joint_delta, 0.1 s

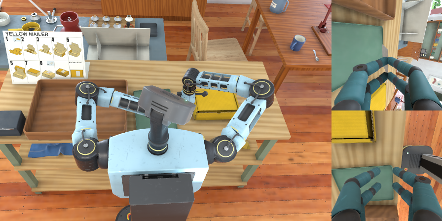R joints 116 47 -120 114 -77 74 61, 430 -174 166, 0 0 -100, -100 0 0, 23, tips 18 -20 131, 19 19 131, -19 20 131, -19 -20 131. L joints 89 12 -102 116 -149 96 108, 482 -25 189, 82 1 -58, 58 1 82, 0, tips 19 7 129, 19 -3 129, -19 -2 130, -19 7 130. Torso joints 698. Base. Camera -415 66 1275, 60 -10 -79, -8 -99 7

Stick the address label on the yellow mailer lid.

R500500500501500500500501t500500500i500500500m500500500r500500500 L500500500500500501500501t500476485i500530477m500533473r500462467 B509446500
